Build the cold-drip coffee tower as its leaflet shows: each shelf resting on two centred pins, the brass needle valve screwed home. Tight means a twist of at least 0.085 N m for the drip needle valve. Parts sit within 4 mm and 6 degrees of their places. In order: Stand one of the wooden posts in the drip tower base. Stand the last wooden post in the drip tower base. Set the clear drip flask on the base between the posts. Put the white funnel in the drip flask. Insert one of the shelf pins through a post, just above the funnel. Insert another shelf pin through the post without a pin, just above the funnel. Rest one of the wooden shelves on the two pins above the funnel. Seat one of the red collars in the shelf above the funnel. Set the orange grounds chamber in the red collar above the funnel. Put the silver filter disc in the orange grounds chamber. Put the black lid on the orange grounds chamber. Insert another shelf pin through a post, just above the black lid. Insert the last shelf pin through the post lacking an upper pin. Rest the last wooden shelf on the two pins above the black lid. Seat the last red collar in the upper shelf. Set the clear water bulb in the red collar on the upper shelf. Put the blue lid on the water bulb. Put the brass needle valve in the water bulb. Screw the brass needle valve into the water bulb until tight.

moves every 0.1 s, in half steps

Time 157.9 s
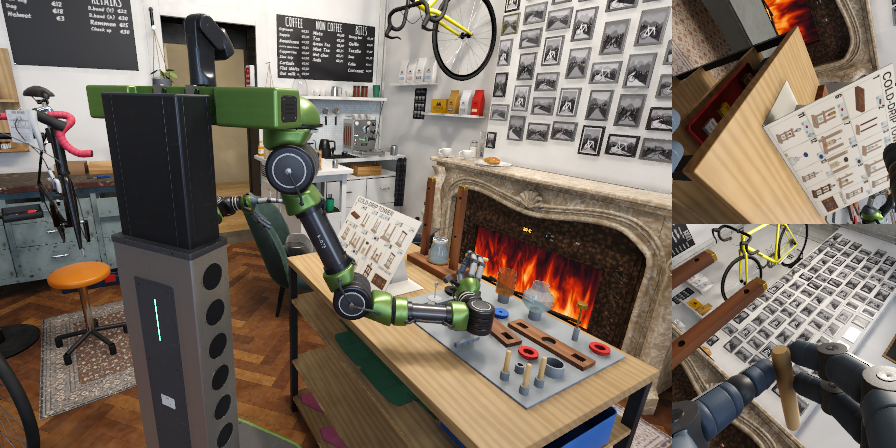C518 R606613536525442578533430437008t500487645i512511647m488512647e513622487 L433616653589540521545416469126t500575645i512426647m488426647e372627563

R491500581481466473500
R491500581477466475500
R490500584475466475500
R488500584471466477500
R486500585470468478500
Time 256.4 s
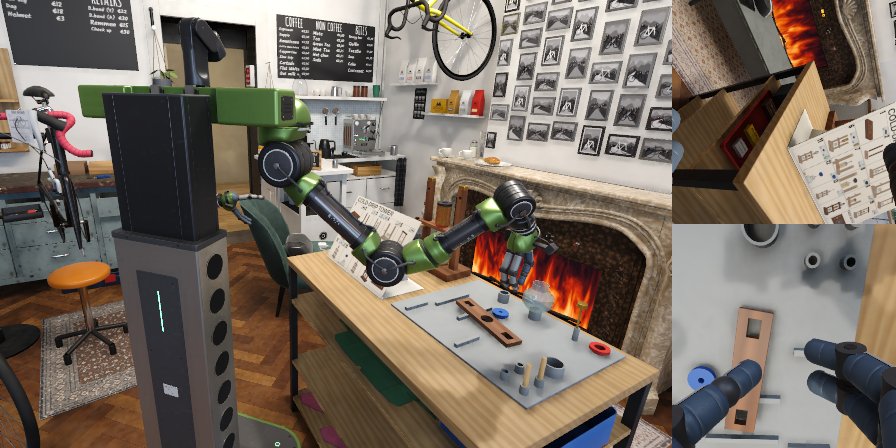C518 R617607481501600497419499441028t500477646i512522647m488522646e533599489 L410616666587540530548416473126t500575645i512426647m488426647e359627570

R534550379495518515500
R530556380496514512500
R525562385497510510500
R519568391
R512564411
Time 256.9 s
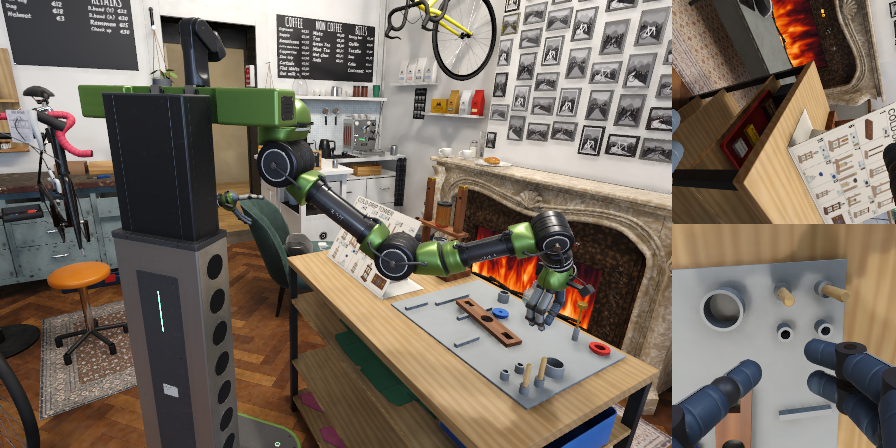C518 R624620455490599496414489450028t500477646i512522647m488522646e538589478 L410616666587540530548416473126t500575645i512426647m488426647e359627570

R506556435
R502536462
hold
hold
hold
hold
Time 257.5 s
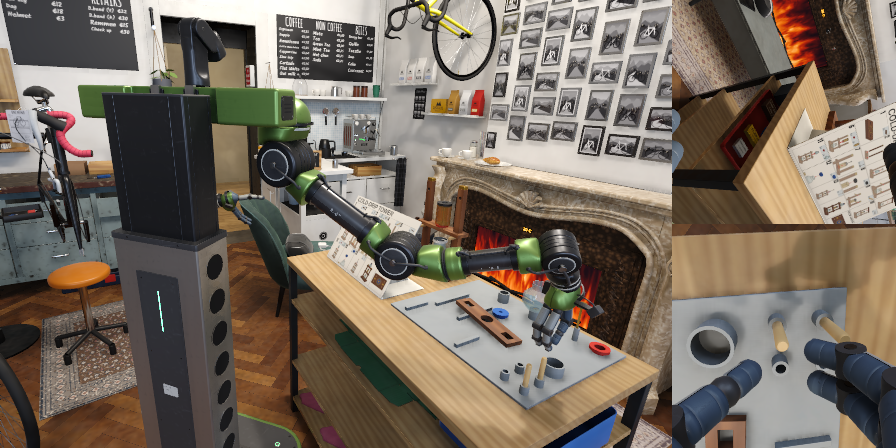C518 R625628447491599495414490450028t500477646i512522647m488522646e538587475 L410616666587540530548416473126t500575645i512426647m488426647e359627570

R498518501
R498536501500502500500
R498548501
R498546501
R498542501
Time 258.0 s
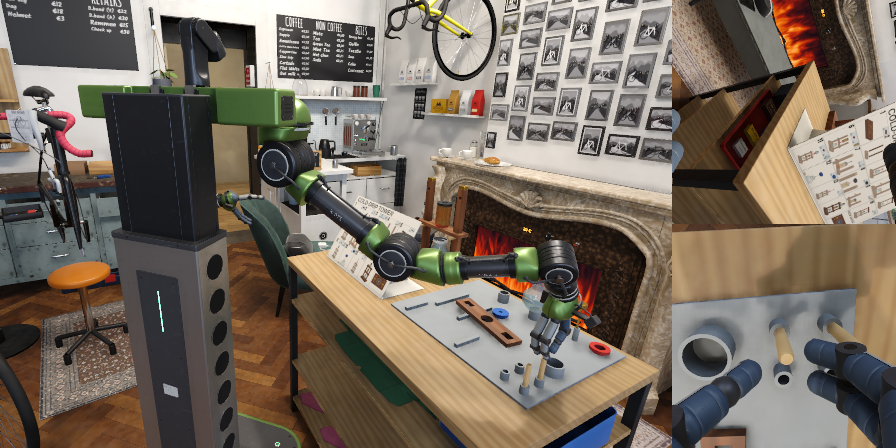C518 R625635447490599495413489451028t500477646i512522647m488522646e537589475 L410616666587540530548416473126t500575645i512426647m488426647e359627570

R496538500
R497524499
R497512499
hold
Rt500505500i500496500m500496500
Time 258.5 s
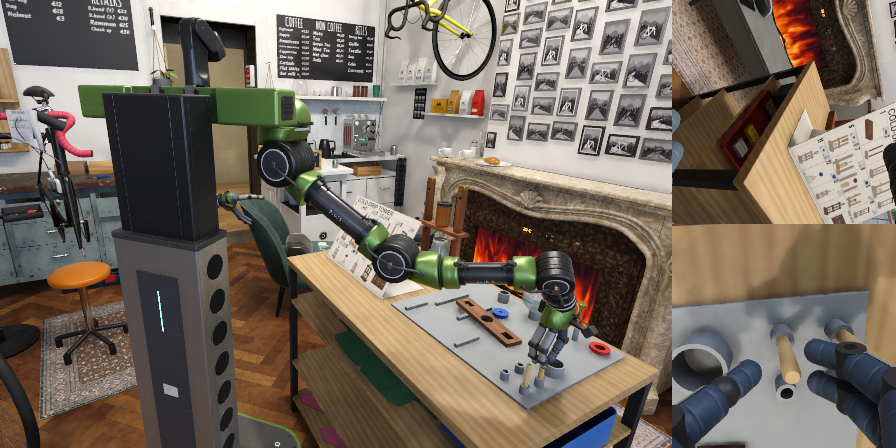C518 R625640447490599495413489451028t500477646i512522647m488522646e537590475 L410616666587540530548416473126t500575645i512426647m488426647e359627570

Ri500495500m500495500
Rt500506500i500495500
Rt500506500i500495500m500495500
Rt500505500i500495500m500495500
Rt500506500i500495500m500495500
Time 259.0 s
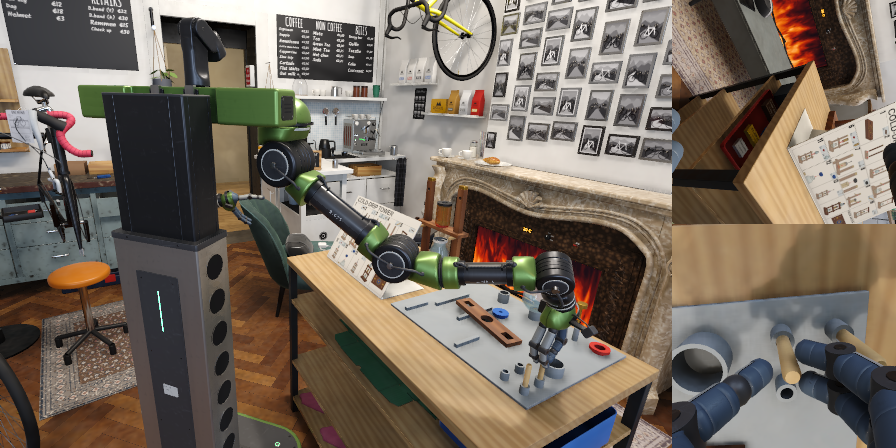C518 R625640447491599495413489451013t500485646i512515647m488516647e536590475 L410616666587540530548416473126t500575645i512426647m488426647e359627570

Rt500506500i500495500m500495500
Rt500506500i500495500m500495500
Rt500506500i500495500m500495500
Rt500501500i500495500m500495500
Ri500494500m500500499
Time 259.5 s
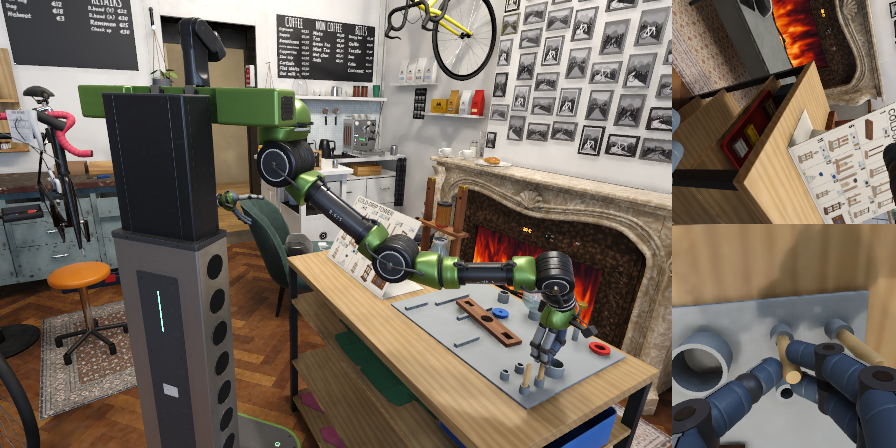C518 R625640447491599495413489451002t500491646i512510647m488511647e536590475 L410616666587540530548416473126t500575645i512426647m488426647e359627570

Rt500504498i500497499m500497499
Rt500507497i500497498m500497498
Ri500498498
Rt500505498m500497499
Ri500498499
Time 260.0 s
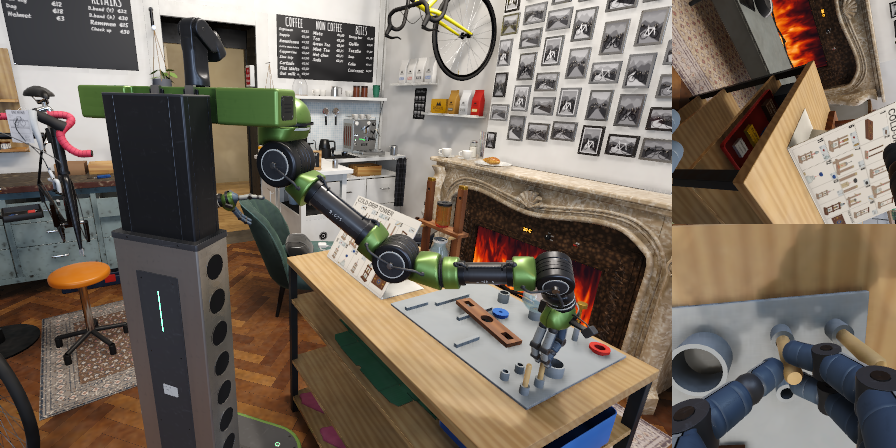C518 R625640447490599495413489451000t500492645i512508647m488510647e536590475 L410616666587540530548416473126t500575645i512426647m488426647e359627570

hold
hold
R497478499
R497456499
R497436499
R495428504499498498500
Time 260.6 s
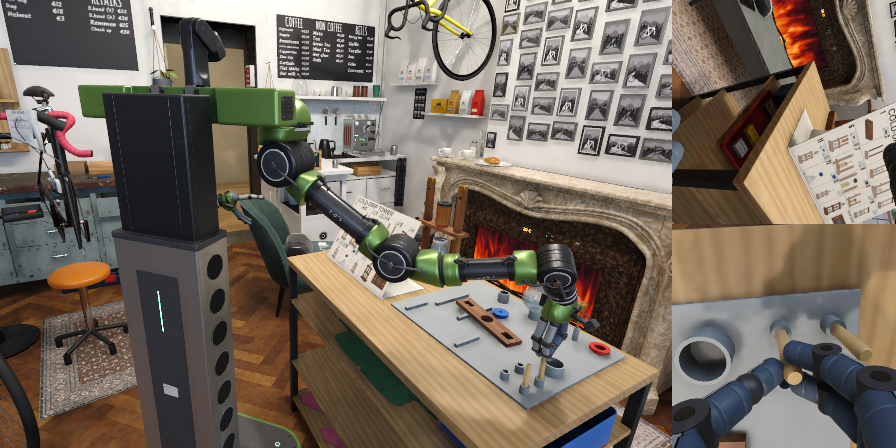C518 R625634447491599495413489451000t500492645i512508647m488510647e537589475 L410616666587540530548416473126t500575645i512426647m488426647e359627570

R491418525499498496500
R486410551498494494500
R477412578496490489500
R470420598493484483500t500505498
R462434610493478477500
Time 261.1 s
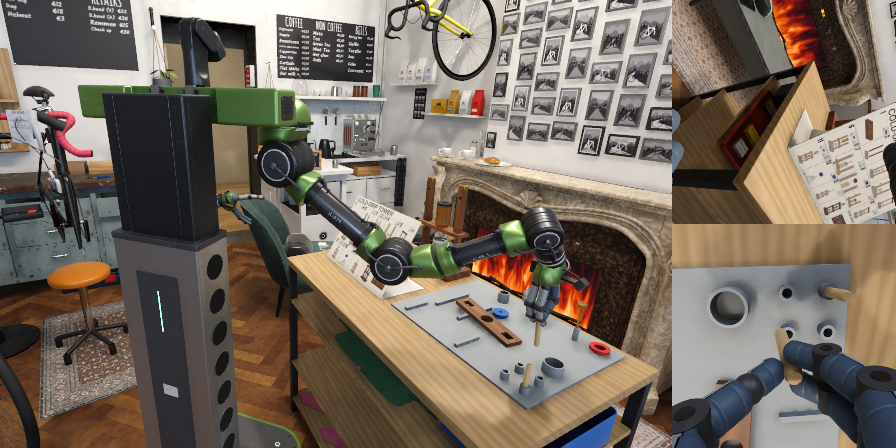C518 R623617459498600492416494447000t500492645i512508647m488511647e535595481 L410616666587540530548416474126t500575645i512426647m488426647e359627570

R460442617491474471500
R457448618490472470500
R457452618487472468500
R454454617487472467500
R454456617487470467500
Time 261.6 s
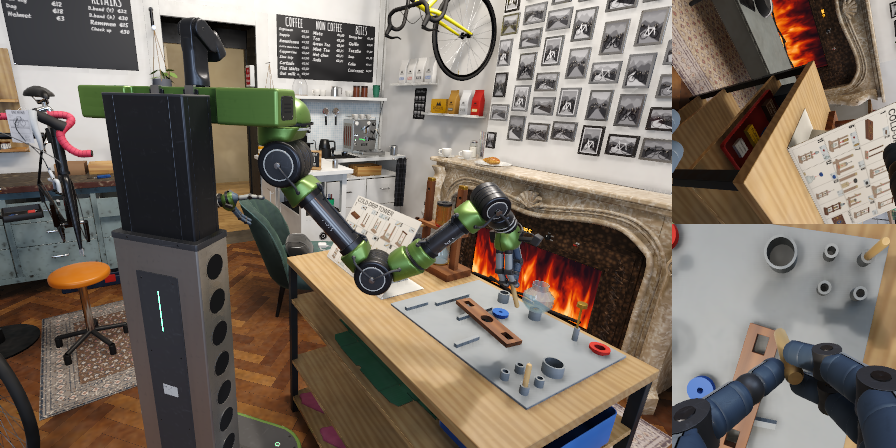C518 R614605484523596485428507431000t500492645i512508647m488511647e525609494 L410616666587540530548416473126t500575645i512426647m488426647e359627570

R452458618489470466500
R452460618489470466500
R450462617489472466500
R450462617487472467500
R450462617487472467500
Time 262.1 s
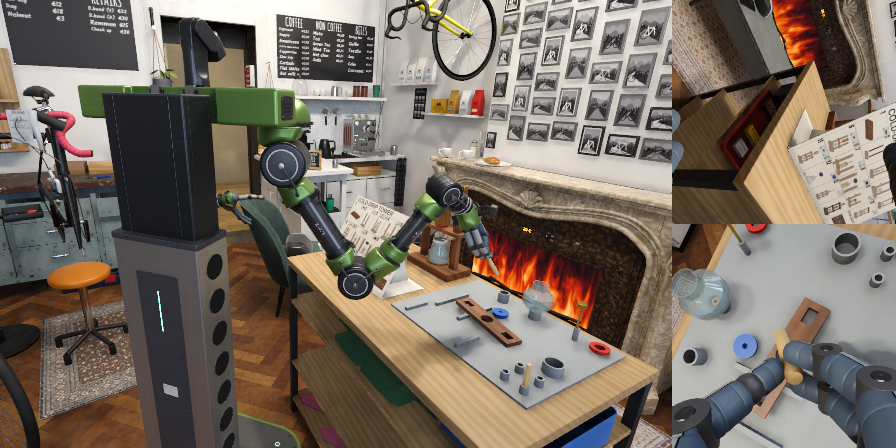C518 R605596510551585485448515416000t500492645i512508647m488511647e513618505 L410616666587540530548416473126t500575645i512426647m488426647e359627570

R450464617489470466500
R447464616489472466500
R447466616489472466500
R447466616489472466500
R447468616489470466500
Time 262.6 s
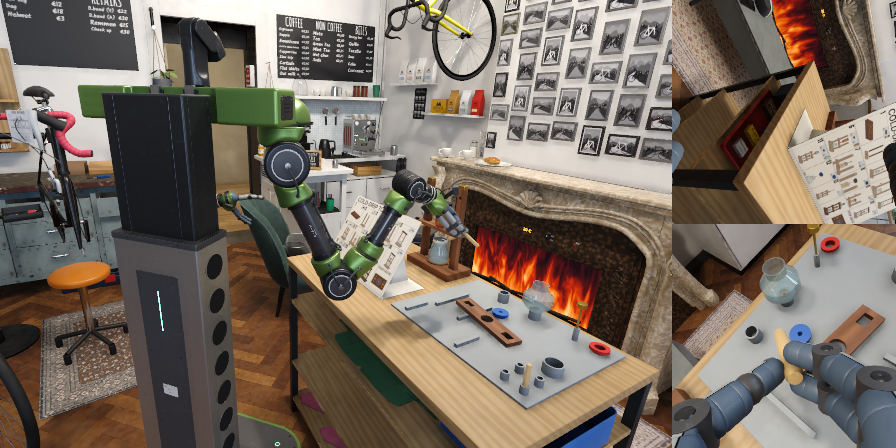C518 R596589533571569489469517406000t500492645i512508647m488511647e500624514 L410616666587540530548416474126t500575645i512426647m488426647e359627570

R447470616488470464500
R447472616488472464500
R448476618488472464500
R448476618489472466500
R450480619489472466500
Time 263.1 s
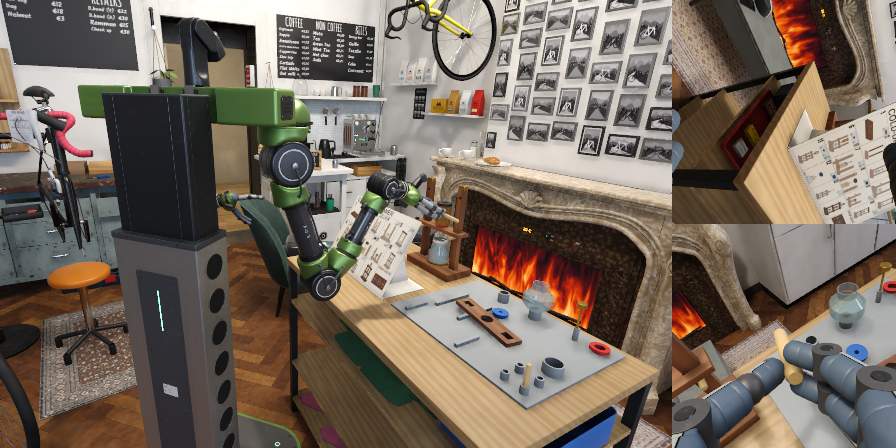C518 R584582562589545502496512401000t500493645i512508647m488511647e487628519 L410616666587540530548416474126t500575645i512426647m488426647e359627570

R452482618490470465500
R453486620490470463500
R455488619490470463500
R458492622490470463500
R461496623490470465500
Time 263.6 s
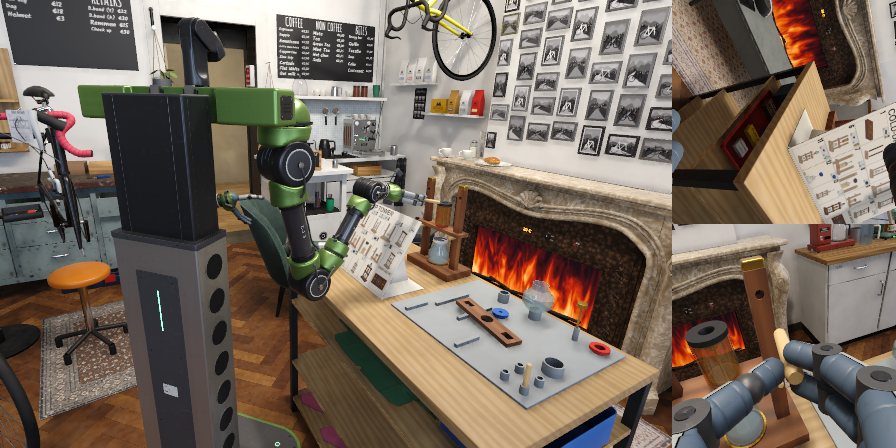C518 R574579589596521519520501402000t500493645i512508647m488511647e480629520 L410616666587540530548416474126t500575645i512426647m488426647e359627570

R466500625491472467500
R473504627492474469500
R486510628492478475500
R500514625494484481500
R518512605497488488500
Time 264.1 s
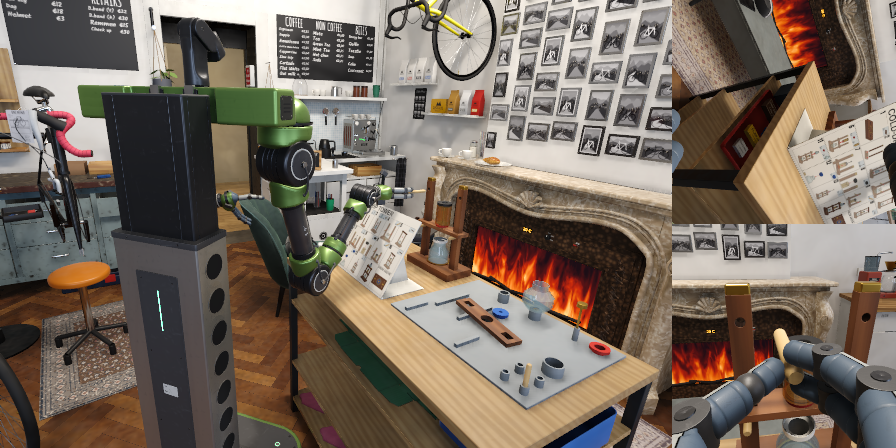C518 R569579615594504534534490407000t500493645i512508647m488511647e481628527 L410616666587540530548416474126t500575645i512426647m488426647e359627570

R532510580
R535506551499496498500
R530502527
R519498510
hold
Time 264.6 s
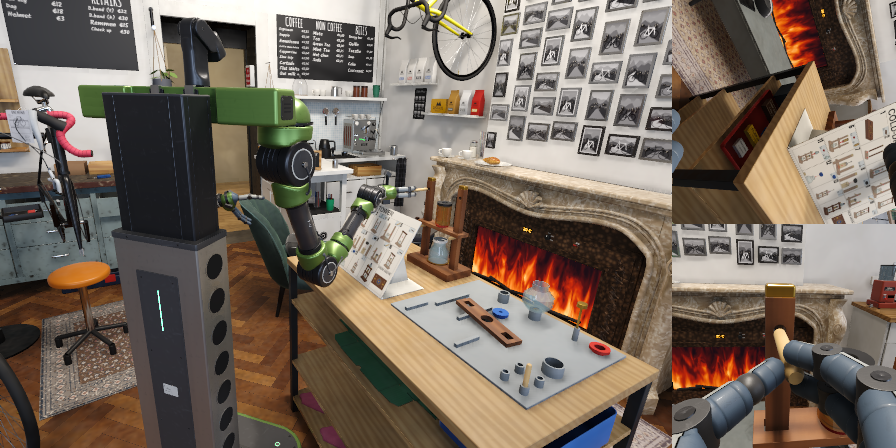C518 R575581630593500538538488408000t500493645i512508647m488511647e486625534 L410616666587540530548416473126t500575645i512426647m488426647e359627570

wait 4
R499500498
R501500497
hold
hold
R499498498
hold
hold
R501500504500504500500
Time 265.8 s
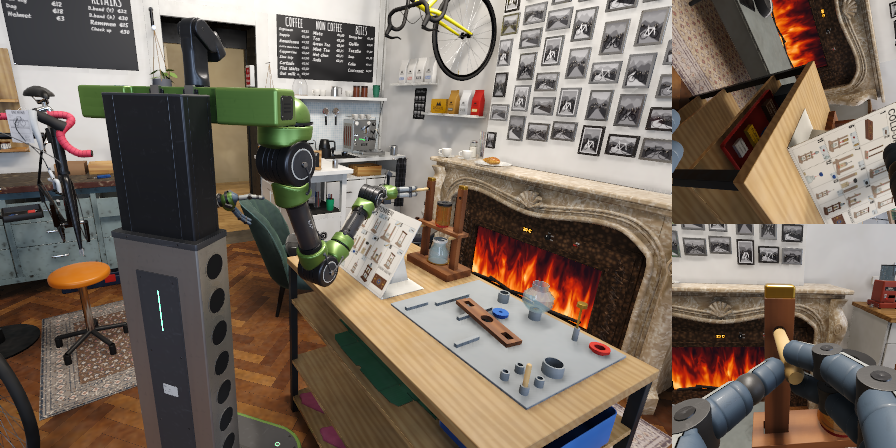C518 R576581630592500538538488408000t500493645i512508647m488511647e486625534 L410616666587540530548416473126t500575645i512426647m488426647e359627570

R505500507500506500500
R510500509
R514500507
R518498508
R523498510
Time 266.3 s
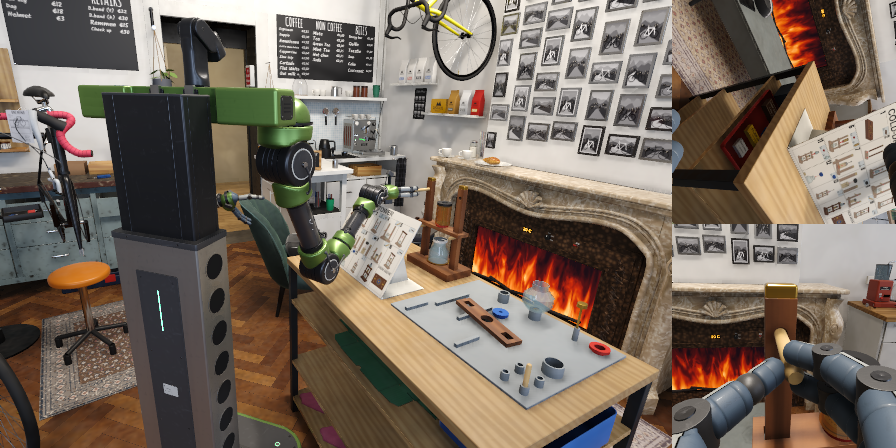C518 R578582632593500536535487407000t500493645i512508647m488511647e487623536 L410616666587540530548416474126t500575645i512426647m488426647e359627570

R529496512
R532498515
R532498515499500503500
R532498515
R527498513
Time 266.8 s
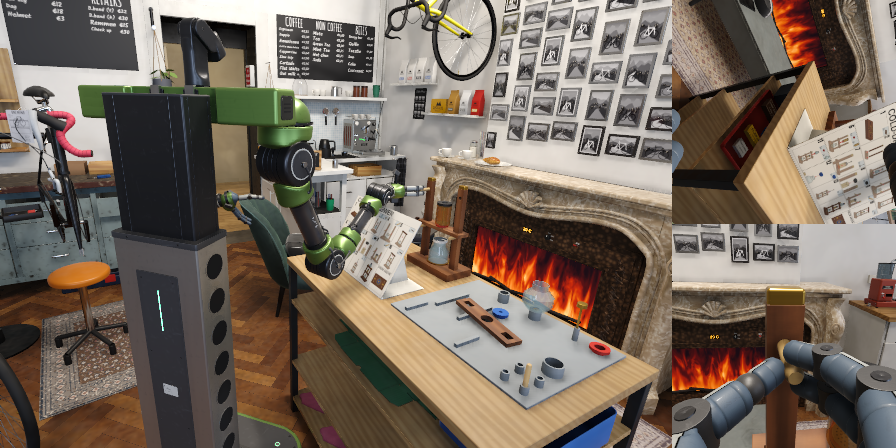C518 R584582635594501535535487407000t500493645i512508647m488511647e492621540 L410616666587540530548416474126t500575645i512426647m488426647e359627570

R521498509
R510498504
hold
hold
R499498498
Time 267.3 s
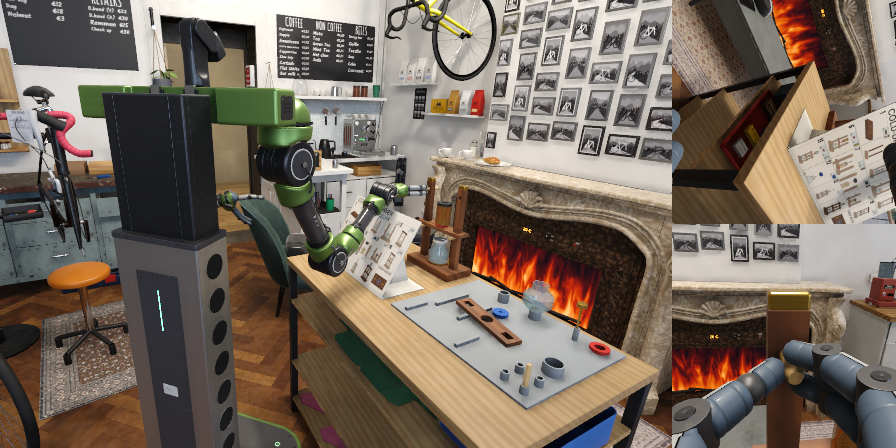C518 R588581637593502535535487407000t500493645i512508647m488511647e494619542 L410616666587540530548416473126t500575645i512426647m488426647e359627570

hold
hold
R499498498t500503499i500498499m500497499
Rt500496499i500504499m500502499
Rt500489500i500510500m500508500
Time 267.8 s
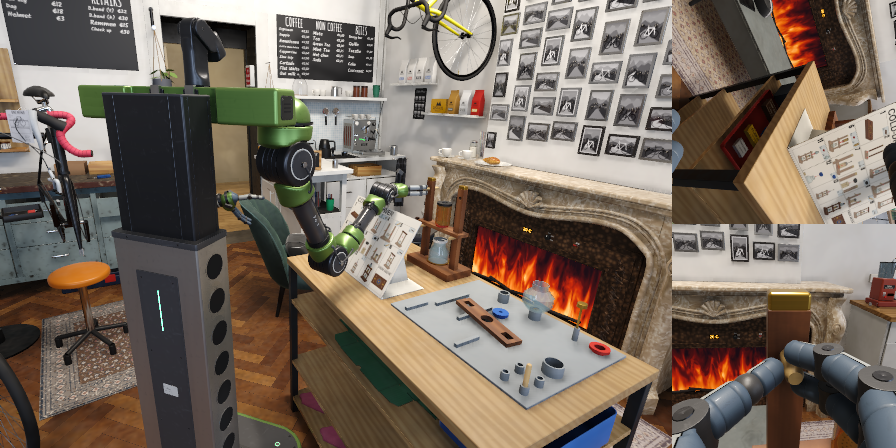C518 R588581637593502535535487407003t500491645i512510646m488511646e494619542 L410616666587540530548416474126t500575645i512426647m488426647e359627570

Rt500487500i500512500m500510500
Rt500489501i500511501m500509501
R497498497i500506500m500505500
R480498488t500498500i500502500
R462498474m500500499
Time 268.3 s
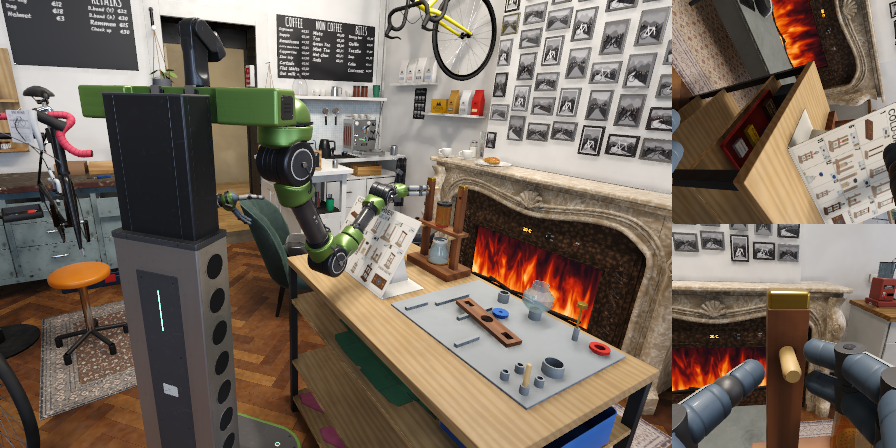C518 R587581637593502535535487407025t500479646i512521647m488521647e493620541 L410616666587540530548416473126t500575645i512426647m488426647e359627570

R452492450
R451488425501502504500t500498500i500501500m500501500
R464484398501506508500
R477486378501510514500
R492490366502516521500
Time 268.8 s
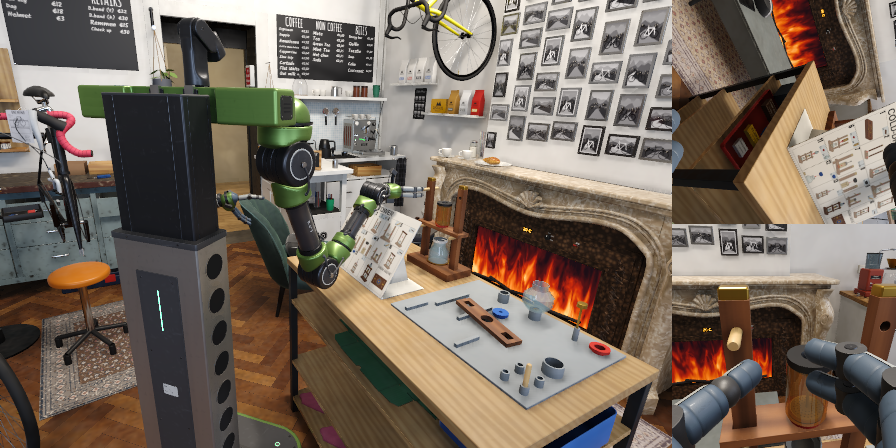C518 R578579617594507532533490406028t500477646i512522647m488521646e486625532 L410616666587540530548416473126t500575645i512426647m488426647e359627570

R501494362502520527500
R509502361504522531500
R516508360503524535500
R520514361504524537500
R523518362504526537500
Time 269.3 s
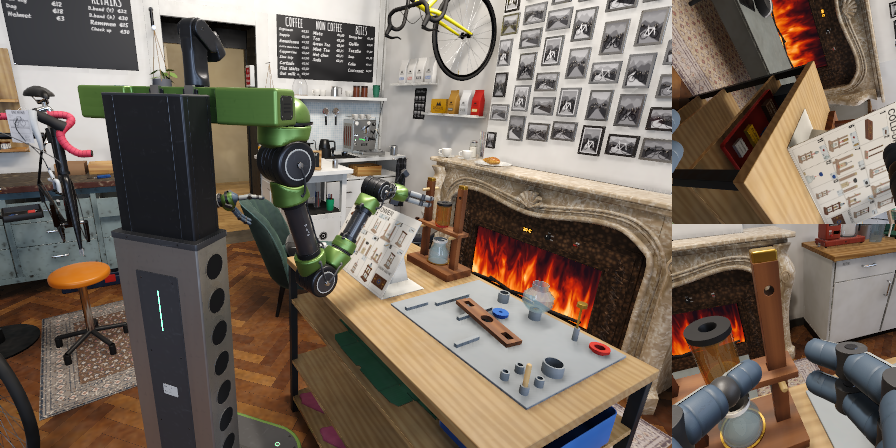C518 R581581587594529518519498402028t500477646i512522647m488522646e485627523 L410616666587540530548416473126t500575645i512426647m488426647e359627570

R526522365506526536500
R527524367506526536500
R529526366506524536500
R529528366507524538500
R531530367507524538500
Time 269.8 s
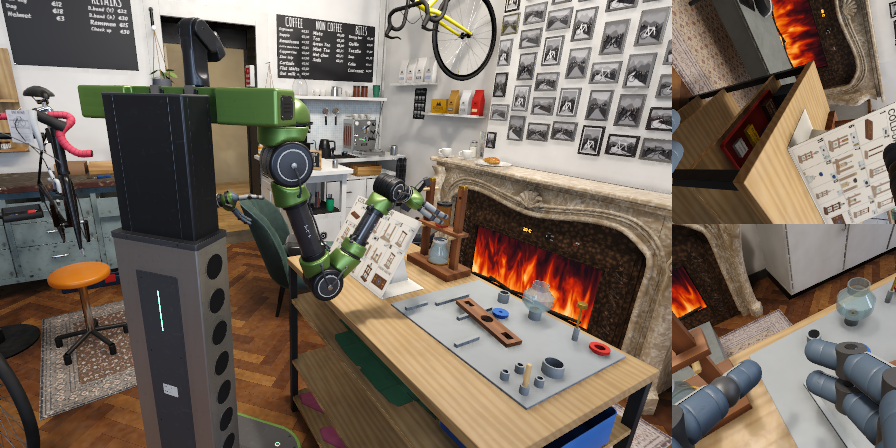C518 R587588558584554504501506400028t500477646i512522647m488522646e490627518 L410616666587540530548416473126t500575645i512426647m488426647e359627570

R532530369507526538500
R532530369506526536500
R532532369508526536500
R532532369508524536500
R534532368508524538500
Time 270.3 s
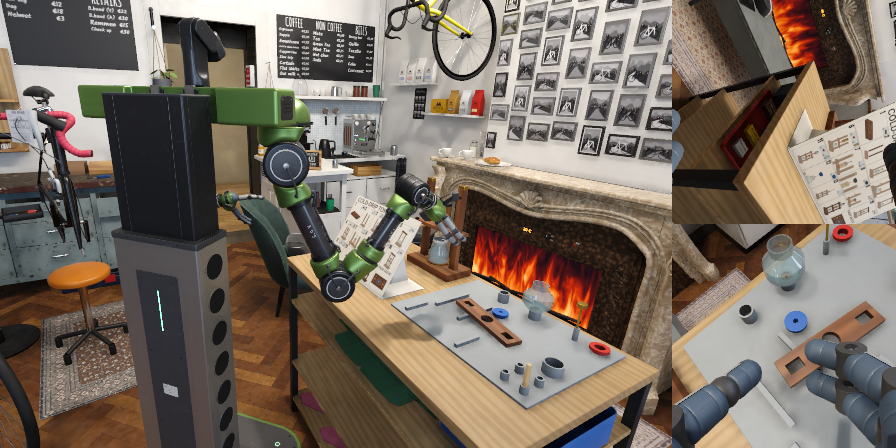C518 R594596530566575494481509402028t500477646i512522647m488522646e500624511 L410616666587540530548416473126t500575645i512426647m488426647e359627570

R533532366508526538500
R533530366508526536500
R531530367508526536500
R531528367508526536500
R531528367510528535500
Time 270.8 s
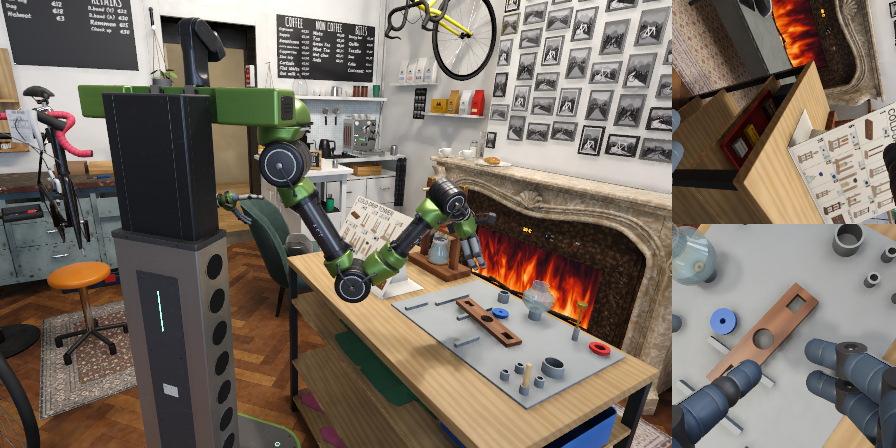C518 R601603501541590489460507409028t500477646i512522647m488522646e512618501 L410616666587540530548416473126t500575645i512426647m488426647e359627570

R531528367509528533500
R529528366509528533500
R529528366507528534500
R527528367507528534500
R527530367507528534500
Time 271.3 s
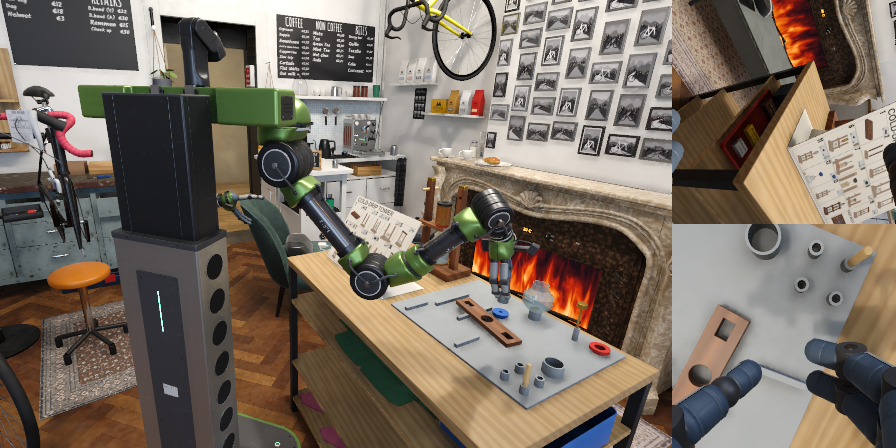C518 R608610472514599489441499419028t500477646i512522647m488522646e524608487 L410616666587540530548416473126t500575645i512426647m488426647e359627570

R524532366506526532500
R523536368507524528500
R519546374504520520500
R515558386501514514500
R510564416501508508500
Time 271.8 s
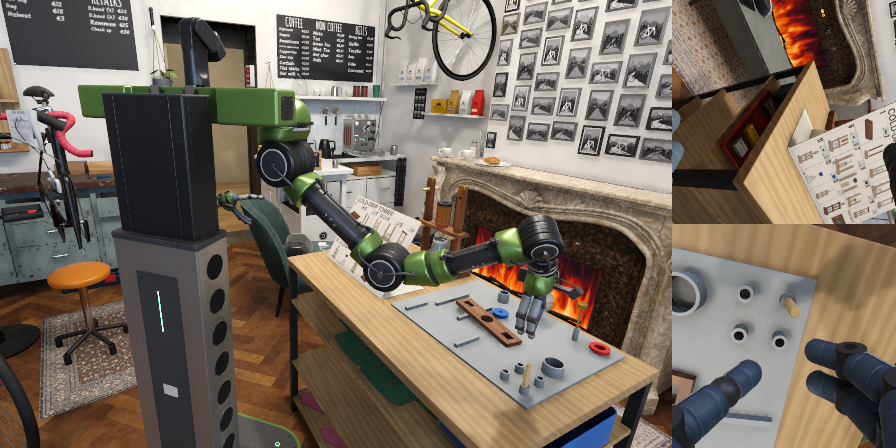C518 R612621445493600493430490429028t500477646i512522647m488522646e532595474 L410616666587540530548416473126t500575645i512426647m488426647e359627570

R505560448
R501542476498502501500
hold
hold
R497500499499500498500
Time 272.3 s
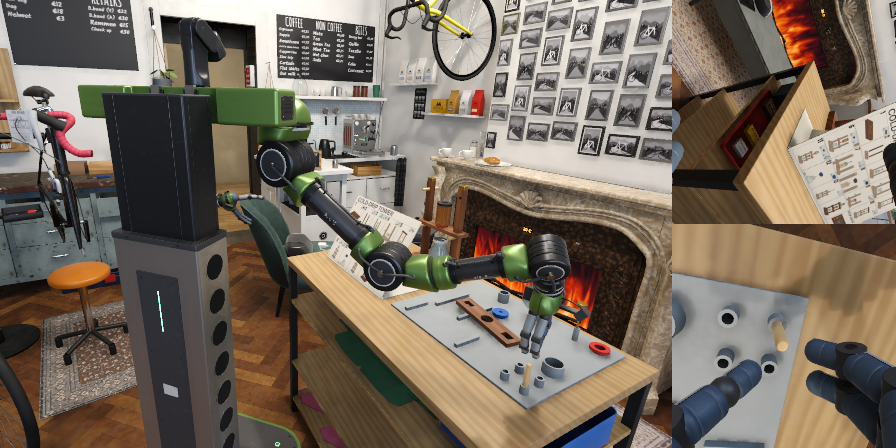C518 R613628441492599493429489430028t500477646i512522647m488522646e532593471 L410616666587540530548416474126t500575645i512426647m488426647e359627570

hold
hold
R500516500
R498536501
R498548501
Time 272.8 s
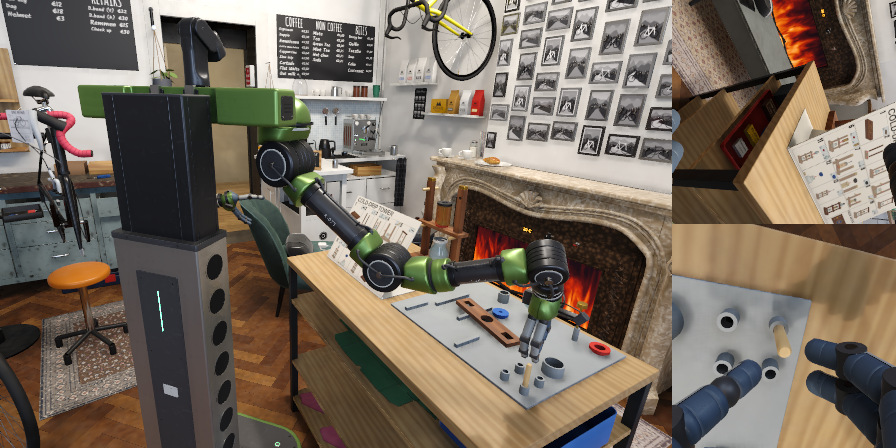C518 R613631441492599493429489430028t500477646i512522647m488522646e531594472 L410616666587540530548416473126t500575645i512426647m488426647e359627570

R496548500
R497542499
R497536499
R497524499
hold
